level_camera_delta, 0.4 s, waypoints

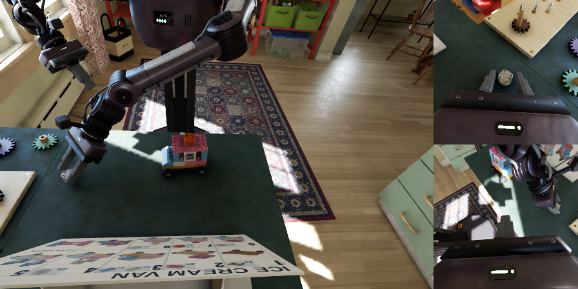R -337 396 591, 64 71 -31, -45 0 -90, 0. L -351 529 367, -52 69 -50, -70 0 72, 45. Base. Camera 553, 7 72 69, 99 -10 0

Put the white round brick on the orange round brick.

R500500500 L501502499499500500455 B500500500
